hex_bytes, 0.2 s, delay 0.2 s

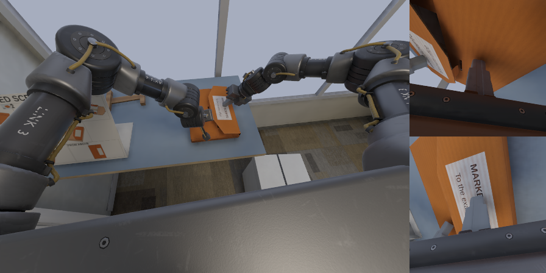R 102 564 521, -51 83 19, 86 50 11, 0. L -9 575 445, 15 79 60, -97 24 -8, 0. Base. Camera 623, 0 86 51, 100 0 0

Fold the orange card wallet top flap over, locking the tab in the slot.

80180F7FD800800800FF0800800800800800800FFE800800800
